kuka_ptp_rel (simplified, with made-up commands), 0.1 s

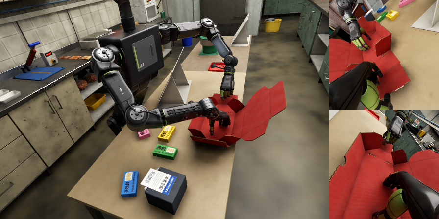R joints 54 20 -73 77 78 -53 -37, 480 23 796, 2 1 -100, 13 99 1, 75, tips 14 -2 124, 20 86 125, 4 90 125, -13 92 122, -28 93 108. L joints 83 66 -118 95 122 -39 -72, 404 299 804, -3 6 -100, -22 97 7, 29, tips 17 -15 108, 16 -76 107, 6 -43 75, -10 -40 66, -22 -39 59. Torso joints 437. Base. Camera 782 -686 1455, -55 62 -56, 80 59 -14

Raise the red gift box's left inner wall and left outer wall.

R: GRIP(70.8)
L: PTP_REL {A1 2.77, A2 -1.91, A3 -1.84, A4 1.36, A5 -4.77, A6 -1.35, A7 6.91}
L: GRIP(14.6)
